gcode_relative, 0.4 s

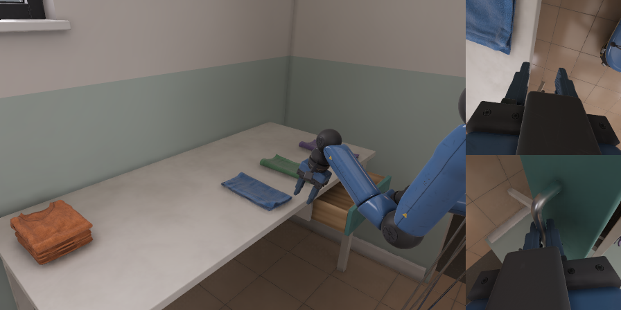R 378 -362 707, 60 -38 -70, 76 -2 65, 12. L 513 68 902, 27 -1 -96, -96 2 -27, 43. Base. Camera 53 994 1484, 59 -70 -40, -76 -65 2

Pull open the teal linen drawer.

T1 G91 G1 X-0.5 Y11.8 Z0.0 A0.0 B0.0 C0.0 S0.4
M100 (base) 0.0 -10.0 0.0
